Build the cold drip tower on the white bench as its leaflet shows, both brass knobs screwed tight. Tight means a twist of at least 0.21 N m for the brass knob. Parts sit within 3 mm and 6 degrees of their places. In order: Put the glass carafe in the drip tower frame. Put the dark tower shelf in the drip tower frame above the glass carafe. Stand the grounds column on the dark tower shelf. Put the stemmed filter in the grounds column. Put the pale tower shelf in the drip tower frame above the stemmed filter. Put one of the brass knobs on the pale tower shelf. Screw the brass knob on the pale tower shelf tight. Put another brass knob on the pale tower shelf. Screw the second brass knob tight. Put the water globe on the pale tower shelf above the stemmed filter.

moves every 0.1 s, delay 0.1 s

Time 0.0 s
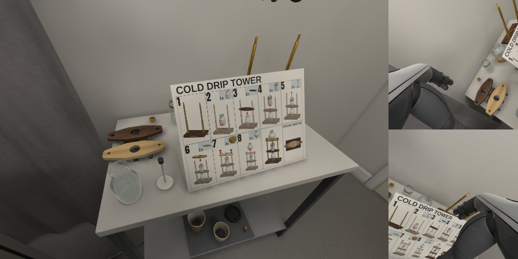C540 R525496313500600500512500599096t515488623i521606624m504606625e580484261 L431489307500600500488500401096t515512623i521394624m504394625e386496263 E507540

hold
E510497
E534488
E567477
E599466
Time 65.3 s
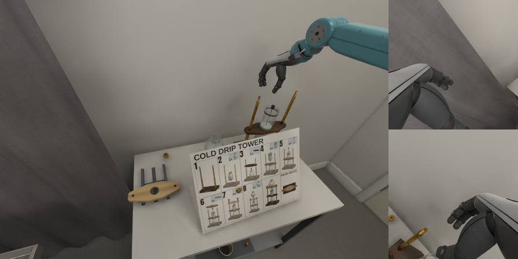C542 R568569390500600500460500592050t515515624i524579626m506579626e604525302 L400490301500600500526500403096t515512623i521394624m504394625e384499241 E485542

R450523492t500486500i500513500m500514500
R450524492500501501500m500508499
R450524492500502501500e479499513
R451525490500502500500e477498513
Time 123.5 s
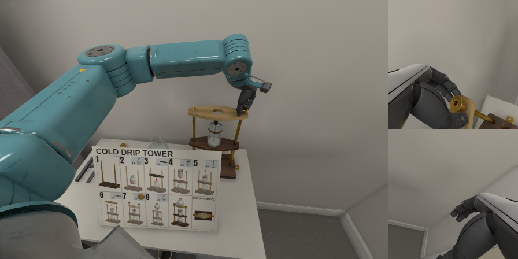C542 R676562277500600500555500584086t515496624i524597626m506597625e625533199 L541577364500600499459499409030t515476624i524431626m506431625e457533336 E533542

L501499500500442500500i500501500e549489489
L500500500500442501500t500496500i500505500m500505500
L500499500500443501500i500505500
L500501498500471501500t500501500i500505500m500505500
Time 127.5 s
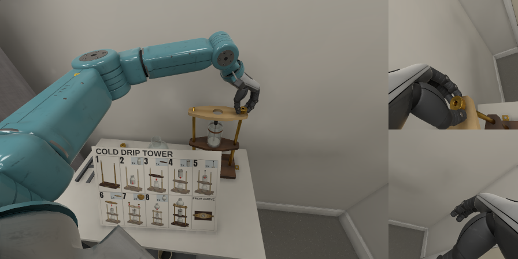C542 R676563277500600500555500584086t515496624i524597626m506597625e625533199 L541577364499600500408500462021t515470624i525434626m506435625e449536336 E533542

L500500500499549500500t500499500i500501500m500501500
L500500499499543500500t500501500i500499500m500499500
L500500499499510499500t500501500m500499500e506499500
L499500499500474500500t500502500i500498500m500498500
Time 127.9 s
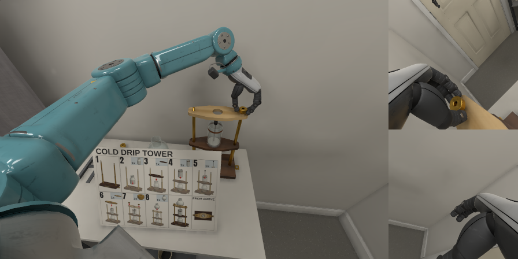C542 R676562277500600500555500584086t515496624i524597626m506597625e625533199 L541577364500600500403500522024t515472625i524433626m506434625e458540336 E533542

L499499500501455500500t500502500i500497500m500497500
L500499500500452500500i500497499m500497499
L500500500500451500500
L500500500500449500500t500502500i500499500m500499500e506495500
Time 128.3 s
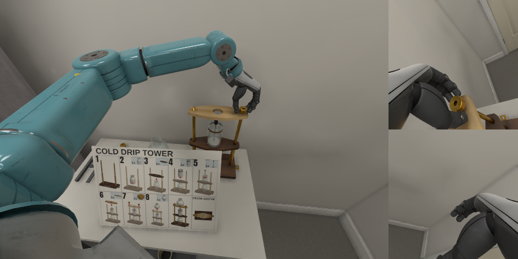C542 R676562277500600500555500584086t515496624i524597626m506597625e625533199 L541577364499600500408499462029t515474625i524431625m506430625e450536337 E533542

L501500499500446499500m500501500
L501500500500444499500m500501501
L501499500501443500500e540489494
L501500500501443500500e547488491
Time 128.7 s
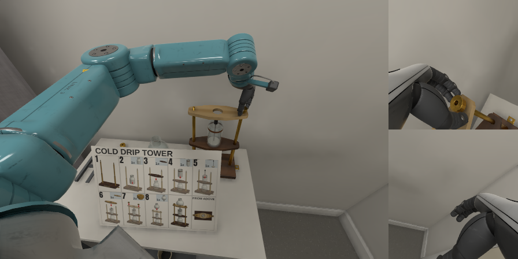C542 R676562277500600500555500584086t515496624i524597626m506597625e625533199 L541576363500600499461499408030t515475625i524430626m506430625e455533336 E533542

L501499500501442500500t501495500i500505500m500503500
L500500500500442501500i500507500m500505500e555498482
L500500499499456501500t500498500m500505500e543493482
L500500499500497501500t501496499i499501499m500500499
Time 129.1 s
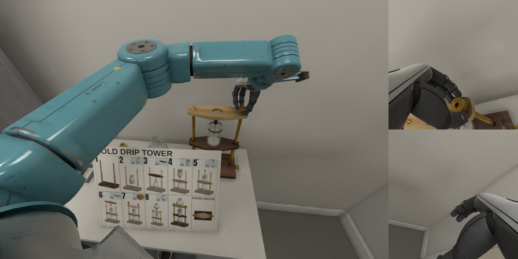C542 R676562277500600500555500584086t515496624i524597626m506597625e625533199 L541576364500600500540500408025t514474625i524435626m506434625e475530331 E533542

L500500500500536500500t502492498i499502499m500501499e467493512
L499501500499554500500t502491498
L498500500499557500500t500489497i499504499m500503499
L499500500500558500500t499487496i499506498m500504498
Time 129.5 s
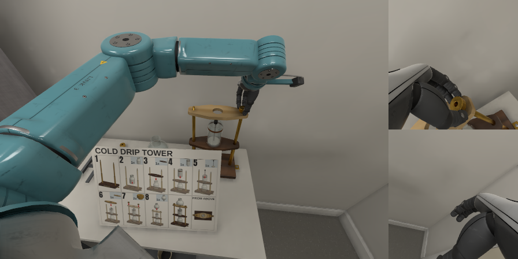C542 R676561277500600500555500584086t515496624i524597626m506597625e625533199 L541576363500600500493500400022t517472624i524435625m506435625e468527333 E533542

L499500500500557500500i499507498
L499500500499555500500t498487497i499509498m500506499
L499500500499553500500t498488497e480511502
L499499500499551499500m500507498
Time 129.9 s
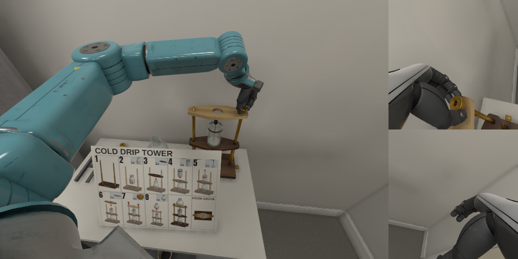C542 R676561277500600500555500584086t515496624i524597626m506597625e625533199 L541576363499600500423499436021t516470624i524434626m506434625e451532336 E533542

L499500501499549499500t499489497i499508498m500506498
L500500501499549499500t500495499i500504499m500503499
L500500500500549500500t501500500i500499500m499500500
L500500499500543499500t500501500m500499500
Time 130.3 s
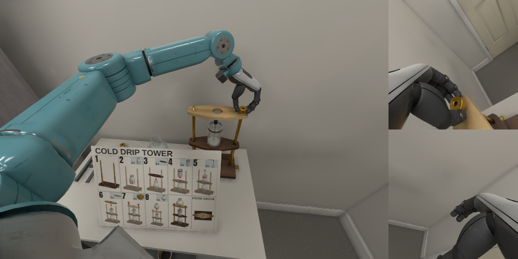C542 R676562277500600500555500584086t515496624i524597626m506597625e625533199 L541576364499600500400499501022t515470624i524434626m506434625e452537336 E533542

L500500499499525499500t500502500i499498500m500498500
Lt500502500i500498500m501498500
Lt500503500i500497500m500497500
Lm500497500
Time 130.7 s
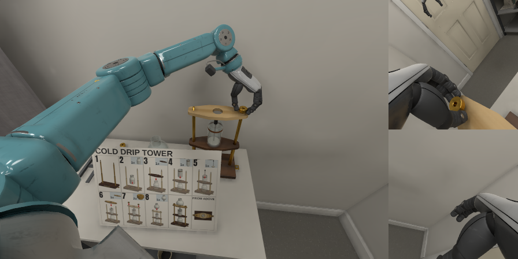C542 R676562277500600500555500584086t515496624i524597626m506597625e625533199 L541576363500600500405501532026t516473624i524432626m507432625e461539336 E533542

L500500500500498500500m500498500
L500500500500483500500m500501500e484494503
L500500501500465501500t500501500m500501500
L499499500500454500500
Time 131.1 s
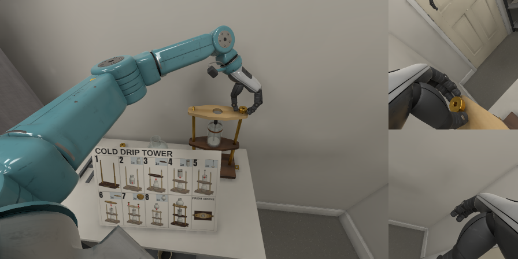C542 R676562277500600500555500584086t515496624i524597626m506597625e625533199 L541576364499600500400499508030t515475624i524430626m506430625e455537336 E533542

L500500499500452499500i500501500
L500500499500452499500
L501500500500451500500e502493499
L501499500500449500500
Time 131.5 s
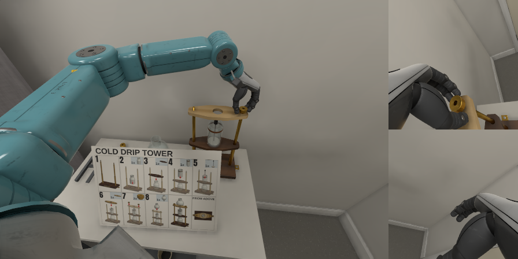C542 R676562277500600500555500584086t515496624i524597626m506597625e625533199 L540577363499600500414499449030t515475624i524431626m506430625e449534336 E533542

L501499500500446499500
L500500500500443500500
L500501500500442500500e546491492
L501500500500442501500t500498500i500504500m500502500
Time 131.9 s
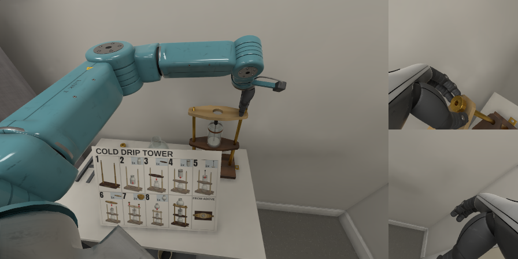C542 R676562277500600500555500584086t515496624i524597626m506597625e625533199 L541577363500600499475499403030t515475624i524431626m506430625e458532336 E533542

L500499500501442501500t500495500i500506500m500505500e556494483
L500500499500447501500m500505500
L500500500500481501500t500499499i500502499m500501499
L500501499500520501500t502493498i499503499m500501499
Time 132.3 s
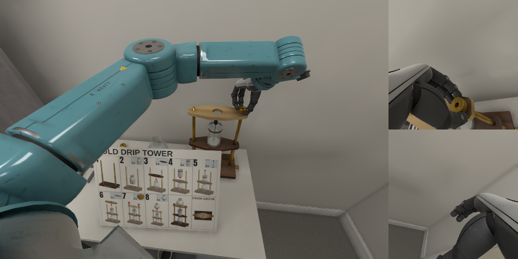C542 R676562277500600500555500584086t515496624i524597626m506597625e625533199 L541576364500600500545500411024t514473625i524435626m506435625e479530329 E533542

L498500500500542500500t502489497i499505498m500503498
L498500500499547500500t501488497i499506498e455499514
L499500500499548500500t500487497i499507498m500504499
L499500500499548500500t499488497
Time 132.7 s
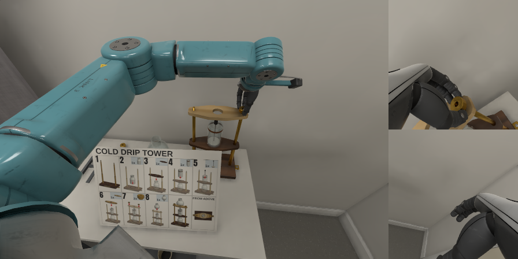C542 R676562277500600500555500584086t515496624i524597626m506597625e625533199 L541576363500600500491500400021t517472624i524435625m506435624e467529334 E533542

L499500500499548500500t499488497i499508498m500504499e462504505
L499500500500549500500t499490498i499507499
L500500500500549500500t500497499i500503499m500502499
L500500500499545500500t500501500i500500499m500500499
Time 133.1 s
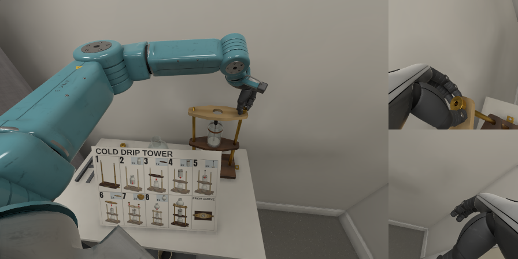C542 R676562277500600500555500584086t515496624i524597626m506597625e625533199 L541577364499600501429500429021t516471624i524434626m507435625e452531336 E533542

L500500500499519499500t500502500i500499500m500499500
L500500500499490499500t500502500i500499500m500498500
L500500499499474500500t500502500i500498500m500498500
L500500500500471500500e509490499
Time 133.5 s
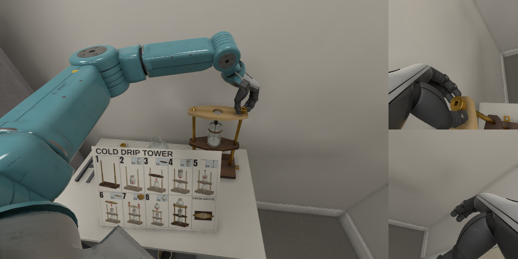C542 R676562277500600500555500584086t515496624i524597626m506597625e625533199 L541577364500600500420500441025t516473624i524433626m507433625e449534336 E533542

L500500501500480500500i499499500
Li499499500
Lt499501500m500499500
Lt499502500i500499500m500499501
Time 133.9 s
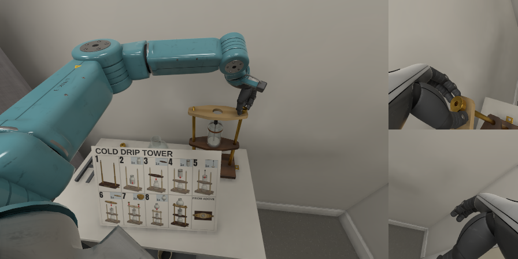C542 R676562277500600500555500584086t515496624i524597626m506597625e625533199 L541576364500600500435500424028t516474624i523431625m507432624e452531336 E533542

Lm500499501
Lt499496501i500505500m500504501
Lt500496500
Lt500496500i500505500m500505500
Li500501499m500501499
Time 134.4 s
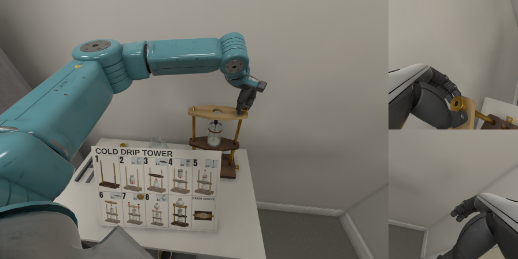C542 R676562277500600500555500584086t515496624i524597626m506597625e625533199 L541576364500600500435500424023t515473624i524434626m507435626e452531336 E533542

Lt501491498i500504499m500503498
Lt501486496i499507498m499506497
Lt502479493i499510497m499509496
L500499500t502474490i498514495m499512495
hold
Lt502473490i498515495m500513495
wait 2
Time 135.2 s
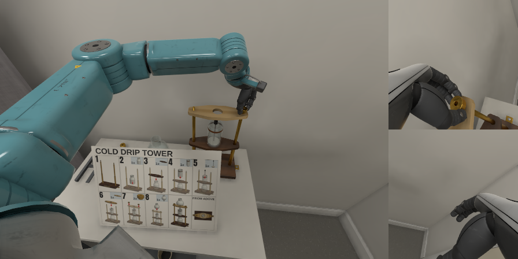C542 R676562277500600500555500584086t515496624i524597626m506597625e625533199 L541577363500600500435500424019t515470624i524435625m506436624e452531336 E533542

hold
hold
L500498499t502475491i497513496m499511496
Lt502481494i497510497m500508497
hold
Li498511497
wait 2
L500499500500506500500
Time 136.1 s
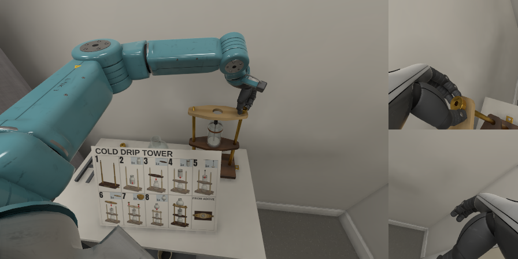C542 R676562277500600500555500584086t515496624i524597626m506597625e625533199 L541576363500600500435500424020t515470624i524435625m507436625e452531336 E533542

L500499500500513500500
L500499499500517500500
L500498499500517500500
L500498499500515500500
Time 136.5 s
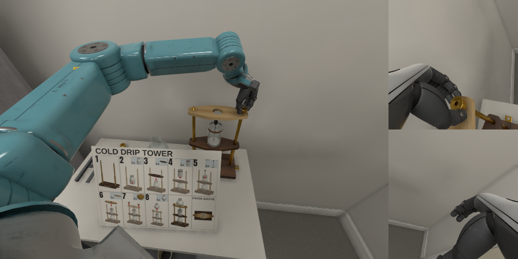C542 R676562277500600500555500584086t515496624i524597626m506597625e625533199 L541576363500600500422500437020t516470624i524434625m507436625e450532336 E533542

L500499499500514499500t501480493i498512496m499509496
L500499499500513499500
L500498499500513500500t501477492i498513496m499511496
L500499499500513500500t501476491i498514496
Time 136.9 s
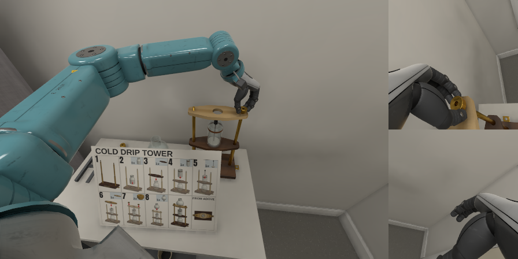C542 R676562277500600500555500584086t515496624i524597626m506597625e625533199 L541576363500600500411500454020t516470624i523434625m506436625e449534336 E533542

L500499499500512500500t502474490i498515495m500512495
L500498499500507500500
Lt502473490i499516495
hold
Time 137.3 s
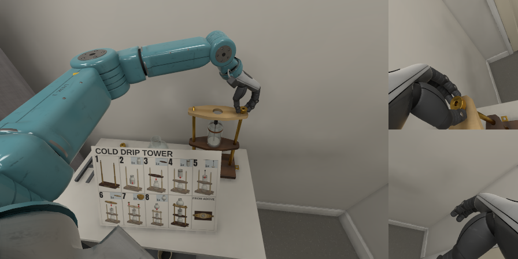C542 R676562277500600500555500584086t515496624i524597626m506597625e625533199 L541576363500600500406500466020t516470624i523434625m506436625e449535336 E533542

hold
hold
hold
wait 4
L500499498500504500500
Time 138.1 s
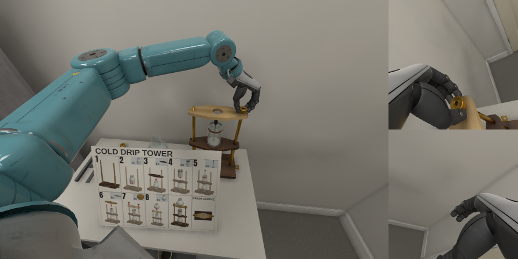C542 R676562277500600500555500584086t515496624i524597626m506597625e625533199 L541576364500600500406500466019t516470624i525435625m506436625e449535336 E533542

L500498498500508500500
L500498498500510500500
L501499498500510500500
L500499498500510500500
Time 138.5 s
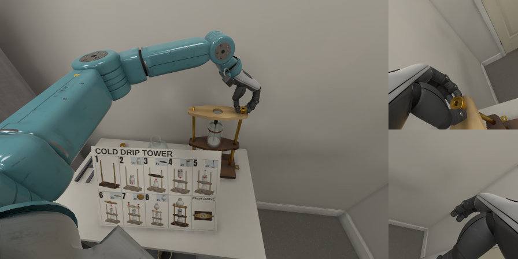C542 R676562277500600500555500584086t515496624i524597626m506597625e625533199 L541576363500600500403500478019t516470624i525435625m506436625e450536336 E533542

L500498498500510500500e503499500
L500499498499510500500
L500498497499510500500
L500498497500510500500
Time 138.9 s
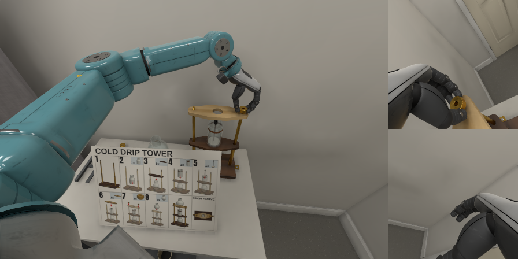C542 R676562277500600500555500584086t515496624i524597626m506597625e625533198 L541576363500600500400500492019t516470624i525435625m506436625e451537336 E533542

L500499497500510500500
hold
hold
Lt500474490
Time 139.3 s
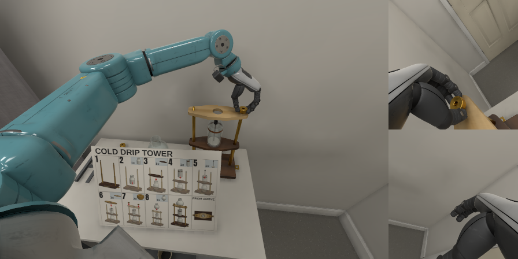C542 R676562277500600500555500584086t515496624i524597626m506597625e625533198 L541576363501600500400501500019t516470624i525435625m506436625e452538336 E533542

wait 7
L500499497500505501500
L500499497500509501500
L500499496500511500500
L500499496500511500500
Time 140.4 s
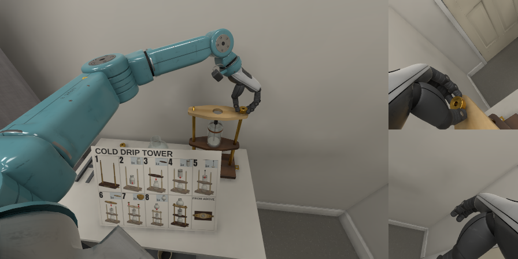C542 R676562277500600500555500584086t515496624i524597626m506597625e625533198 L541576363500600500400500506019t516470624i525435625m506436625e454538336 E533542

L500499497499511500500
L500499496499511501500
L500499496500511501500
L500499496500511501500t499474489i496515494
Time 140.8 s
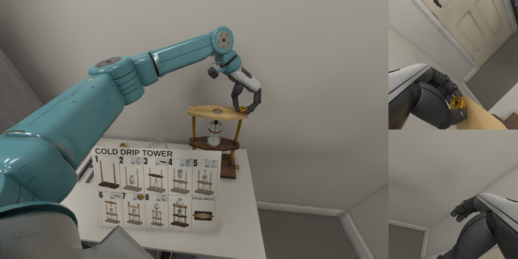C542 R676562277500600500555500584086t515496624i524597626m506597625e625533198 L541576363500600500402500520019t516470624i525435625m506436625e457539336 E533542

hold
L500499496499504500500
hold
hold
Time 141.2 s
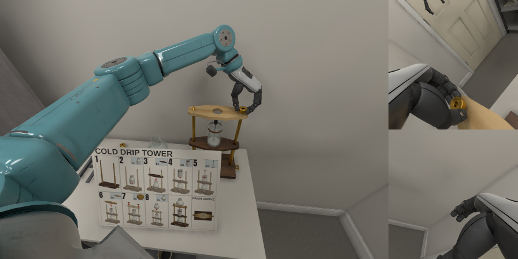C542 R676562277500600500555500584086t515496624i524597626m506597625e625533198 L541576363500600500404500529019t516470624i523435625m506437625e460539335 E533542

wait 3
Lt498473489i499515495
hold
L500499499500500500500
hold
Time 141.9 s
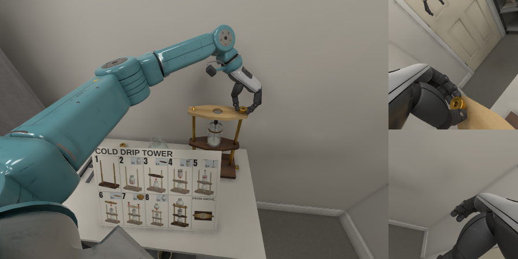C542 R676562277500600500555500584086t515496624i524597626m506597625e625533198 L541576363501600500405501530019t516470624i524435625m506437625e460539335 E533542

hold
hold
L500500500500500500500
hold
hold
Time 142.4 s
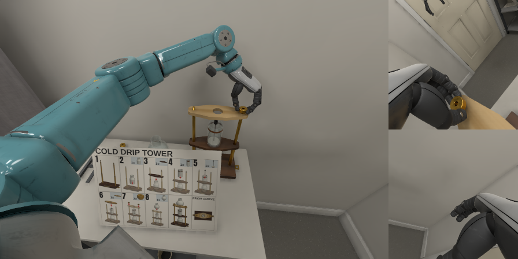C542 R676562277500600500555500584086t515496624i524597626m506597625e625533199 L541576364501600500404501529019t516470624i524435625m506437625e460539336 E533542

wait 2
L500499497500499501500t498486496i499508498m500505498
L500498496500494501500t500501500i500501500m500501500
L499498496500479501500i500499500m500499500
L499499497500463500500t501501500i500498500m500498500
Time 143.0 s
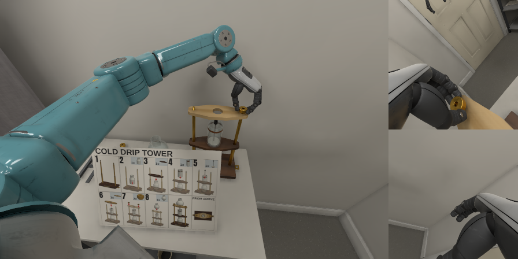C542 R676562277500600500555500584086t515496624i524597626m506597625e625533198 L541576363500600500403500525021t515471624i524435625m506436625e459539336 E533542

L499499498500454500500t501501500i500497500
L499500499499453499500t501502500i500497500m500499499
L500500500500467499500t500506500i500494500m500495499e490488499
L500500500500485499500i500496500m501495499
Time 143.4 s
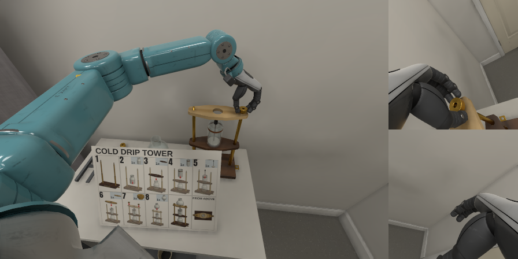C542 R676562277500600500555500584086t515496624i524597626m506597625e625533199 L541576363499600500406499467026t516473624i524432625m506432625e449536337 E533542

Lt499504500m501495500
Lm501498500
hold
hold
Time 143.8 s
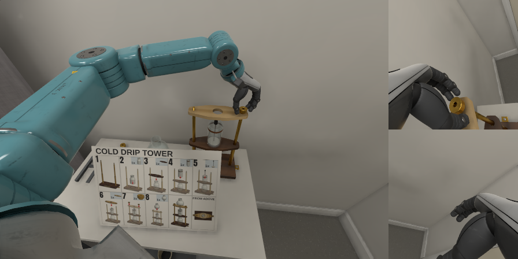C542 R676562277500600500555500584086t515496624i524597626m506597625e625533199 L541576363500600500411500455036t515478624i524428625m507427625e449534336 E533542

hold
L499501500
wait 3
L500500501t500496500i499504500m500503500
L500500502t500493500i499507500m500509500
L500500502t500489500i500512500m500511501
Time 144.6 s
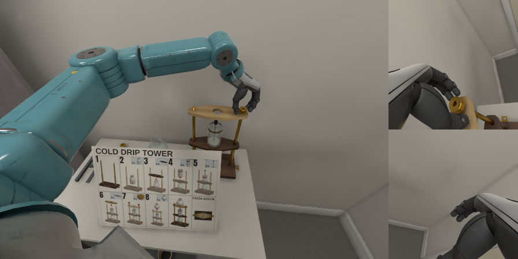C542 R676562277500600500555500584086t515496624i524597626m506597625e625533199 L541576363500600500411500455035t515478624i524429625m507427625e448534336 E533542

Lt500490500i500505500m500511500
Lt500499499i500501499m500499499
Lt501489496i498505498m499503497
Lt502479492i498511496m499508495
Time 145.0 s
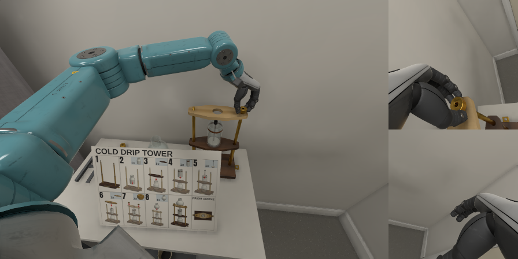C542 R676562277500600500555500584086t515496624i524597626m506597625e625533199 L541576364500600500411500455022t515472625i524434626m507434626e449534336 E533542

Lt503475491i498513496m499512495
Lt503474490i498516495m499514495
hold
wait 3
L500499500500507500500
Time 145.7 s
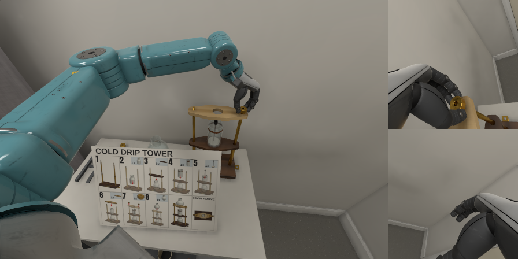C542 R676562277500600500555500584086t515496624i524597626m506597625e625533199 L541577363500600500411500455019t515469624i524435625m505435624e448535336 E533542

L500499500500514500500
L500500500500517500500
L500500499500516500500
L500500499500513500500
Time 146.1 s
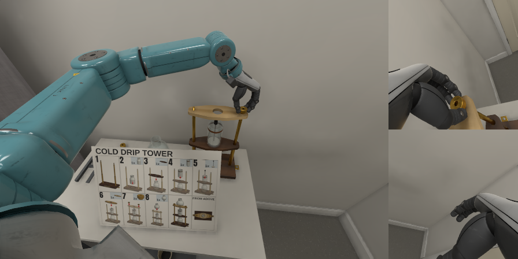C542 R676562277500600500555500584086t515496624i524597626m506597625e625533199 L541577364500600500405500470019t518469624i524435625m505436624e449536336 E533542

L500499499500509500500t498474490i497516495m501511496
L500499499500508500500
L500500499500507500500
L500500499500505500500
